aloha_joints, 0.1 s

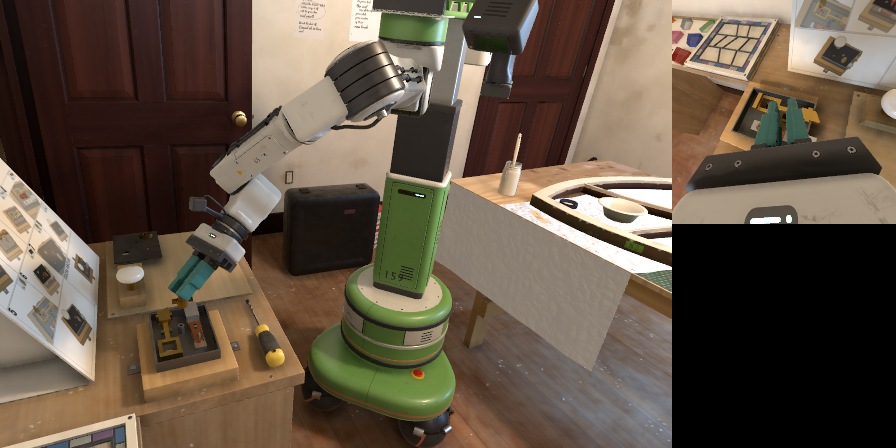R joints -8 102 127 117 -24 -68 58, 809 -249 108, 77 -24 -59, -30 -95 0, 13. Torso joints 459. Base. Camera 1368 221 592, -85 -29 -43, -36 93 8
[-0.131, 1.787, 2.214, 2.043, -0.423, -1.193, 1.011, 0.14, 0.459, 0.000, 0.000, 0.000]

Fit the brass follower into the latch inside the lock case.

[-0.170, 1.780, 2.233, 1.923, -0.422, -1.075, 1.052, 0.00, 0.459, 0.000, 0.000, 0.000]
